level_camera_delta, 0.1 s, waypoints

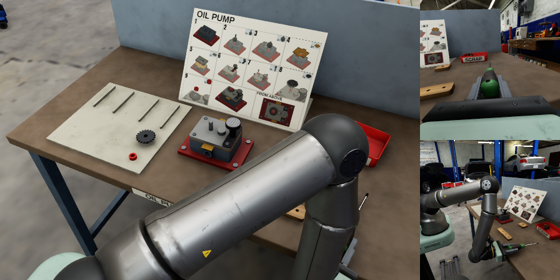R 289 709 396, 61 5 79, 80 0 -61, 32. Camera 741, -1 70 71, 100 1 0

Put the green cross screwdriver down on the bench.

R500512501500499500469
